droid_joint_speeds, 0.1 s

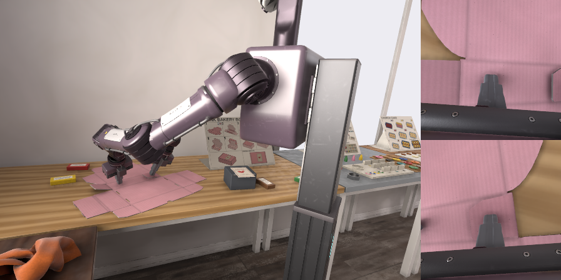R joints 82 7 -118 66 -40 -18 -14, 622 5 823, 47 11 -88, -23 -94 -24, 0. L joints 47 26 -45 55 -55 -25 -105, 661 161 819, 36 -31 -88, -23 -94 24, 0. Torso joints 771. Base. Camera -202 769 1261, 53 -81 -23, -83 -56 6

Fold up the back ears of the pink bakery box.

[0.00, 0.00, 0.00, -0.01, 0.00, 0.01, 0.00, 1.00, 0.01, -0.01, 0.00, -0.01, 0.00, 0.00, 0.00, 1.00, -0.001, 0.000, 0.000, 0.00]
